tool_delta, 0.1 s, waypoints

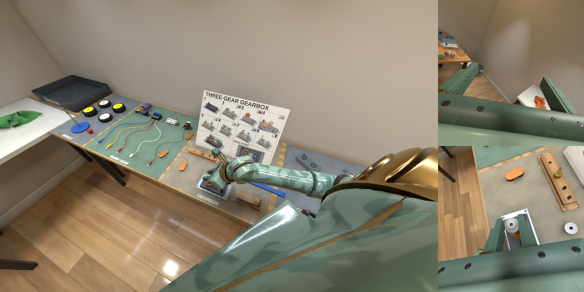R -47 546 318, -60 73 33, 49 0 87, 24. L -637 30 -252, -97 7 -22, -23 -29 93, 110. Base. Head -31 48. Camera 640, 0 75 66, 100 0 0

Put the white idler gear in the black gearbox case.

R456511495507500493476 L499499500500500500500 B500500500 E501500
